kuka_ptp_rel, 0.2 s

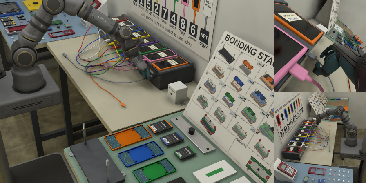R joints 8 29 -17 95 -36 37 99, 519 -257 38, 24 2 -97, 0 -100 -3, 11, tips 14 23 91, 14 56 91, 6 37 59. Torso joints 474. Base. Camera -145 -1395 802, 41 74 -54, 88 -47 2

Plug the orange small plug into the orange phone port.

PTP_REL {A1 -1.41, A2 -2.36, A3 -2.25, A4 1.81, A5 0.18, A6 4.88, A7 4.67}
GRIP(11.7)
SET_thumb({thumb_x -0.1, thumb_y 0.9, thumb_z 0.1})
SET_index({index_x 1.1, index_y -0.6, index_z 0.1})
SET_middle({middle_x -1.0, middle_y -0.6, middle_z 2.7})
